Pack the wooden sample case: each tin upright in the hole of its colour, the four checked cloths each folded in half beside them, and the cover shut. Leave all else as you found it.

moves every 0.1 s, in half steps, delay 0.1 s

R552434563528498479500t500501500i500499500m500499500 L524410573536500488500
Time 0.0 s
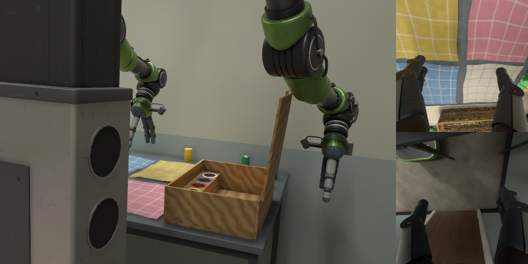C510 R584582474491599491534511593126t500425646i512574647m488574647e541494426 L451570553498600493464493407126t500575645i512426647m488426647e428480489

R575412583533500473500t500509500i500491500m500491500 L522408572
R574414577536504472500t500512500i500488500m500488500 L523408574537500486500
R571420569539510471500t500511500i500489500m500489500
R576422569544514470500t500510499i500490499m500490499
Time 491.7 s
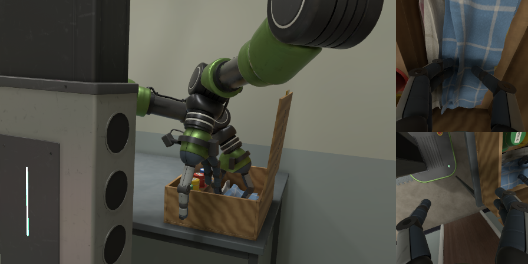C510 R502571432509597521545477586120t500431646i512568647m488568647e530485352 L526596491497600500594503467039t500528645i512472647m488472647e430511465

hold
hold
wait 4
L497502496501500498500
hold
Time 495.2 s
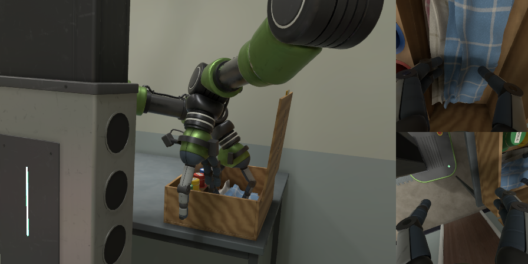C510 R502571432509597521545477586120t500431646i512568647m488568647e530485352 L525592491500600500595500468066t500539645i512456646m488456646e427512464

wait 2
L499494502t500492500i500509500m500509500
L502490508t500490500i500512500m500512500
L506484517t500495500i500512500m500512500
L511482526t500496500i500506500m500506500
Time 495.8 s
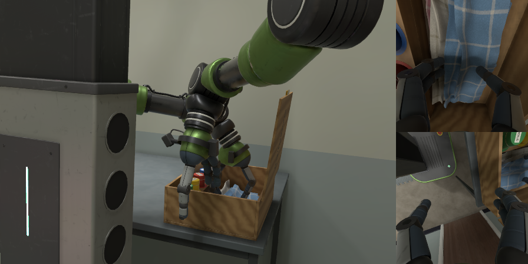C510 R502571432509597521545477586120t500431646i512568647m488568647e530485352 L526591492500600500595500468050t500532645i512464647m488464647e428512465

L512486532t500493499i500504500m500504500
L513492535t500498500i500503500m500503500
L514496537t500495499i500505499m500505499
L513500539t500488497i500512498m500512498
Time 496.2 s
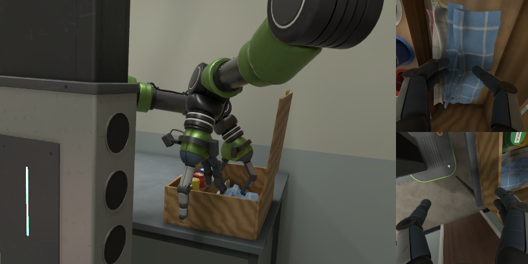C510 R502571432509597521545477586120t500431646i512568647m488568647e530485352 L529589498500600500595500468041t500528645i512470647m488469647e432510468

L513500539502502501500t500499500i500502500m500502500
L513500539t500505502
L512500532i500496501
L507500524t500505501
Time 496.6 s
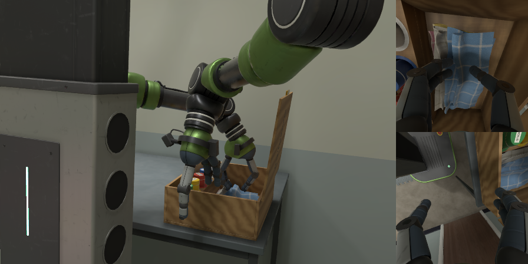C510 R502571432509597521545477586120t500431646i512568647m488568647e530485352 L532589505500600500594500467035t500526645i512474646m488474646e437508471

L504500514
hold
hold
hold
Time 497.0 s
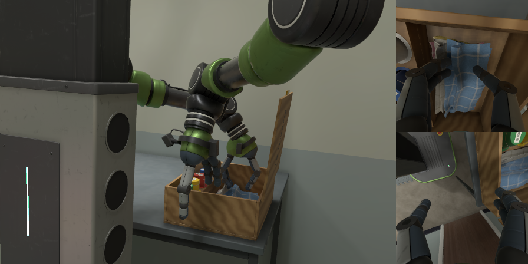C510 R502571432509597521545477586120t500431646i512568647m488568647e530485352 L533589508500600500594501467039t500529646i512473646m488473646e438507473

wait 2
L496502495
L495506497
L493512496
L493516496500498500500
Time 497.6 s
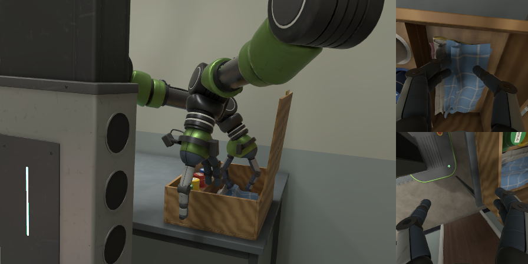C510 R502571432509597521545477586120t500431646i512568647m488568647e530485352 L533590508500600500594501467040t500529646i512473646m488473646e438507473

L493518496
L497516496
L497516496
L499514497
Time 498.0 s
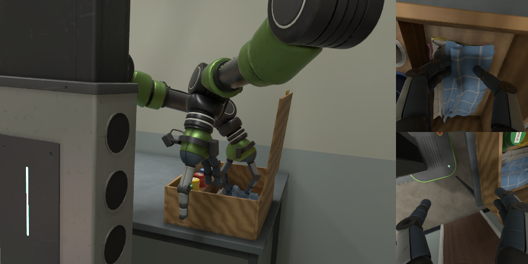C510 R502571432509597521545477586120t500431646i512568647m488568647e530485352 L533593508499600500595501468040t500529646i512473646m488473646e440506473

L497512496
L499506497
hold
Li500499500
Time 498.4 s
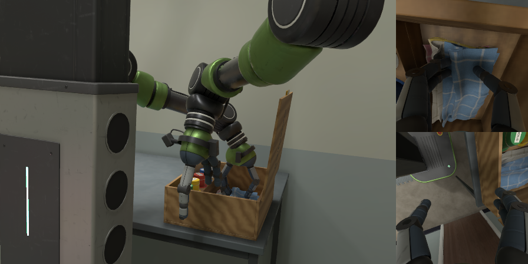C510 R502571432509597521545477586120t500431646i512568647m488568647e530485352 L532596508499600500595501468040t500530645i512473646m488472646e441505474

hold
Lt500499500
L505492498504502497500i500498501
Lt500500501i500499501
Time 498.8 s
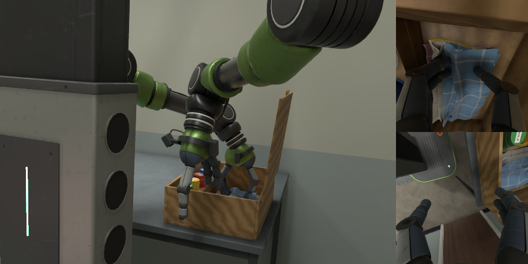C510 R502571432509597521545477586120t500431646i512568647m488568647e530485352 L531596508498600499595501468040t500530645i512473646m488473646e441506474

L509490500t500497500i500502500m500502500
Lt500493499i500504499m500505499
Lt500517501i500495501m500496501
Lm500494501
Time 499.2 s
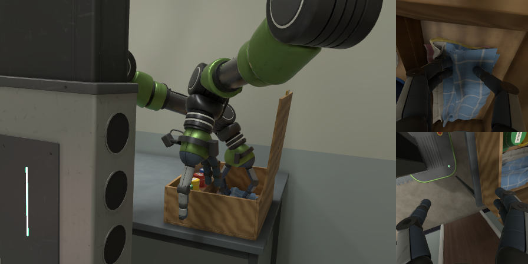C510 R502571432509597521545477586120t500431646i512568647m488568647e530485352 L531596507498600499595502468037t500530644i512475645m488475646e440506474

hold
hold
hold
L525486505
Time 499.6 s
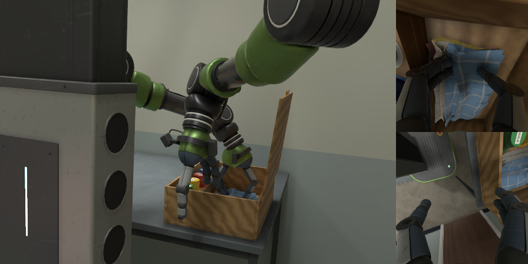C510 R501571432509597521545477586120t500431646i512568647m488568647e530485352 L529597507497600498595502469045t500537643i512476645m488474645e439506474

R486506497500500500500 L503496499500500500500
hold
R483504497
L518494512504502500500
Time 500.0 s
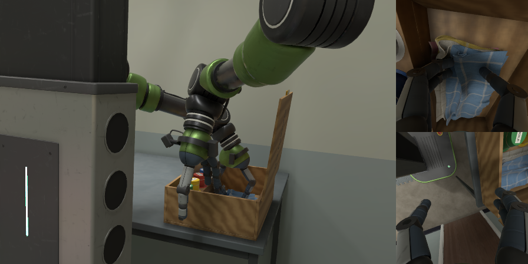C510 R501571432509597521545477586120t500431646i512568647m488568647e528485352 L527597505498600497595501470047t500541643i512478644m488476645e436508472

Li500486503m500488503
Li500482503m500485503
R485504498500500500500 L502502501500500500500i500482503m500482502
Li500482502m500487502
